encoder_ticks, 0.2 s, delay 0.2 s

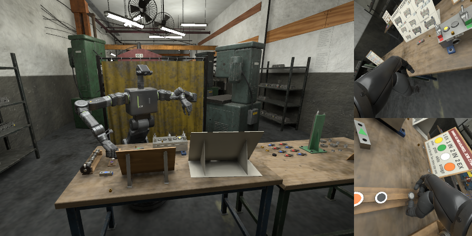R joints 77 76 -99 92 98 -30 -30, 473 -421 19, 6 -8 -99, 82 58 0, 20, tips 17 22 107, 17 72 107, 6 43 74, -10 40 66, -22 39 60. L joints 74 65 -57 135 58 -98 56, 402 270 227, 0 17 -99, -100 0 0, 25, tips 15 -19 125, 15 -74 126, 7 -44 74, -10 -40 66, -22 -39 60. Torso joints 289. Base. Camera 1598 -623 590, -81 53 -26, 55 84 -1
2921,2917,927,3092,3167,1706,1710,20,17,22,107,17,72,107,6,43,74,-10,40,66,-22,39,60,2893,2790,1404,3582,2713,936,2689,25,15,-19,125,15,-74,126,7,-44,74,-10,-40,66,-22,-39,60,289,0,0,2048

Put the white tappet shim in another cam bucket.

2913,2913,926,3089,3167,1715,1708,18,17,25,107,17,69,108,6,43,74,-10,40,66,-22,39,60,2893,2789,1404,3581,2712,936,2689,25,15,-19,125,15,-74,126,7,-44,74,-10,-41,66,-21,-39,60,289,0,0,2048
